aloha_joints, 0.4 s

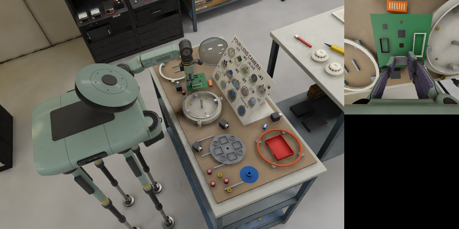R joints -100 111 73 107 65 98 -1, 553 289 96, 0 -1 -100, -20 -98 1, 29. Torso joints 597. Base. Camera 236 -816 1312, 9 60 -80, 93 -33 -14
[-1.750, 1.935, 1.282, 1.875, 1.128, 1.716, -0.013, 0.24, 0.597, 0.000, 0.000, 0.000]

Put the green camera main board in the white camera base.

[-1.674, 1.947, 1.132, 1.879, 1.058, 1.842, 0.346, 0.17, 0.597, 0.000, 0.000, 0.000]
